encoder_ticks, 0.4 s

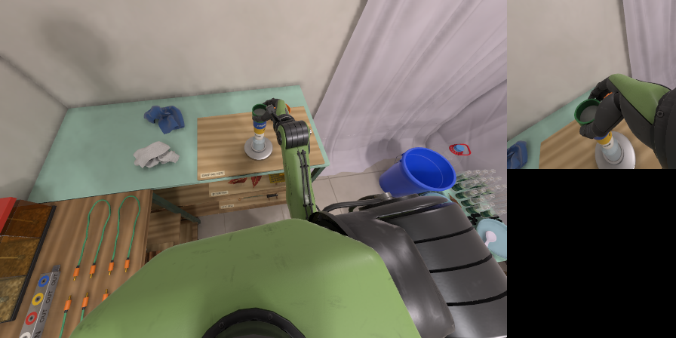R joints 4 2 128 -70 68, 548 -141 257, 60 54 -59, 67 -74 0, 53, tips 15 12 124, 24 80 125, 6 81 125, -10 43 55. Torso joints 805. Base. Camera 110 -14 719, 43 -10 -90, -22 -98 0
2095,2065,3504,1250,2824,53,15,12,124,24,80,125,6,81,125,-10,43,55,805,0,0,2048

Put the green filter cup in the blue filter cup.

2089,2064,3496,1264,2823,38,16,26,123,23,73,124,6,74,124,-10,43,55,805,0,0,2048
